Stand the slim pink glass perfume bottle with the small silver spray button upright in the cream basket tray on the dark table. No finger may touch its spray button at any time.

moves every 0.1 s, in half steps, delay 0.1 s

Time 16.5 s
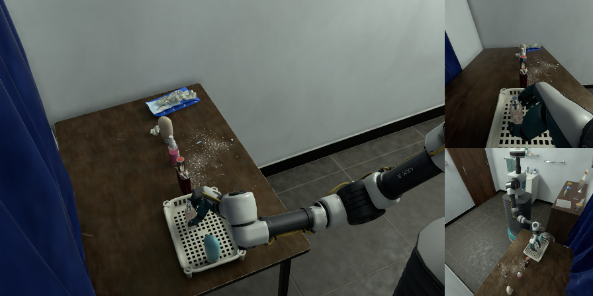C543 R469731433439579497495500600051t515514625i521580626m504580626r488580622l472583610e578706418

R524466501
R530454500l500503499
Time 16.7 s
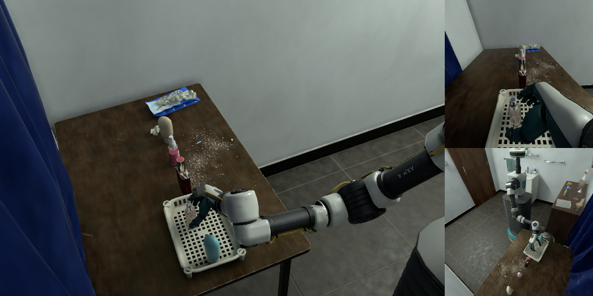C543 R470729433439579497495500600068t515505624i521589626m504589625r488589622l473589609e579706419

R533442500
R534432501
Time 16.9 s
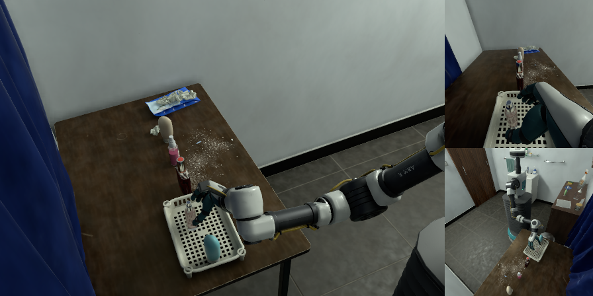C543 R473724433439579497496500600070t515504624i521589626m504589625r488590621l473590609e581707421

R534428501
R530430500
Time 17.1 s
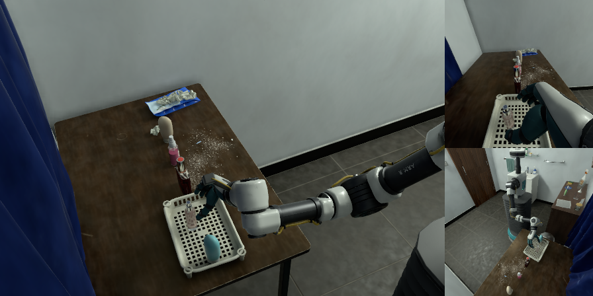C543 R476718433439579497496500600071t515504624i521589626m504589625r488590621l473592608e582706423

R526436500
R518448499
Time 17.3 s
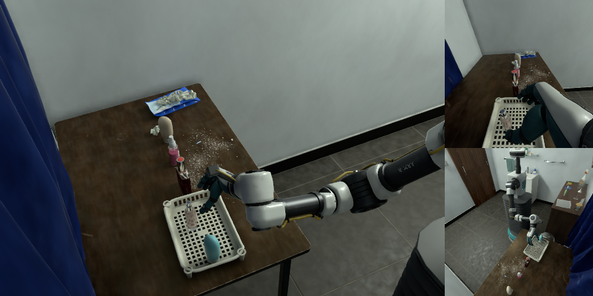C543 R479712433439579497496500600071t515504624i521589626m504589625r488590621l473592608e582705426

R513460500
R508472499
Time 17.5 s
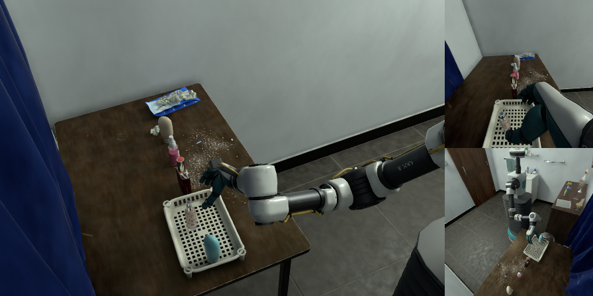C543 R480708433439579497495500600071t515504624i521589626m504589625r488590621l473592608e581705428

hold
hold
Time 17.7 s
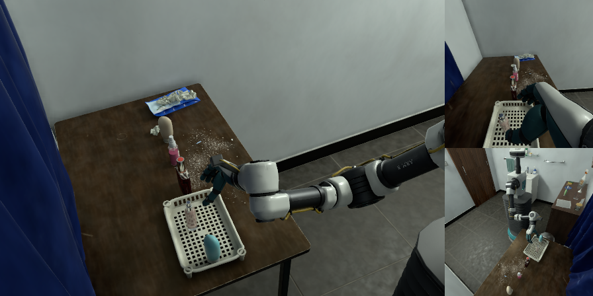C543 R481705433439579497495500600071t515504624i521589626m504589625r488590621l473592608e581704428

R501496498
hold
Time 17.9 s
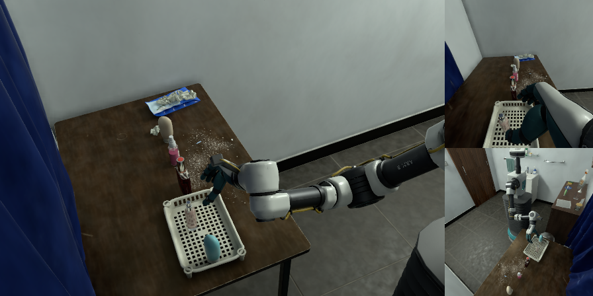C543 R481705433439579497495500600071t515504624i521589626m504589625r488590621l473592608e581704429

hold
hold
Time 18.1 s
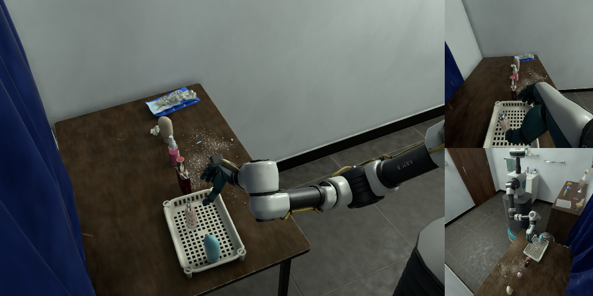C543 R481705433439579497495500600071t515504624i521589626m504589625r488590621l473592608e581704428

hold
hold
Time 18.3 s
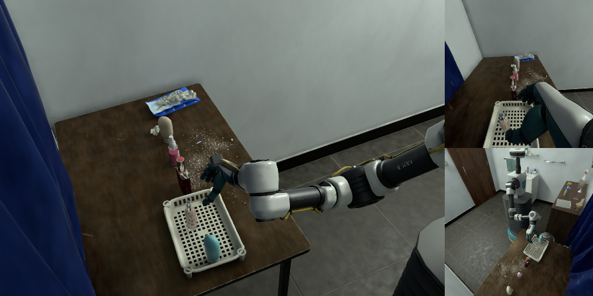C543 R481705433439579497495500600071t515504624i521589626m504589625r488590621l473592608e581704428

hold
hold
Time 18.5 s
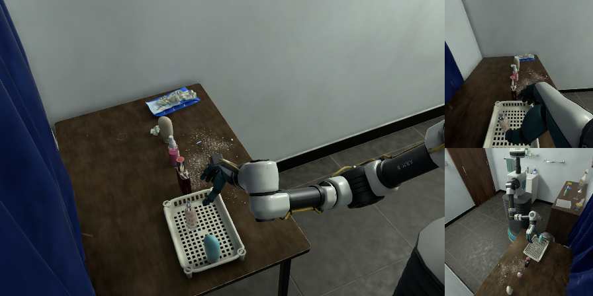C543 R481705433439579497495500600071t515504624i521589626m504589625r488590621l473592608e581704428

done
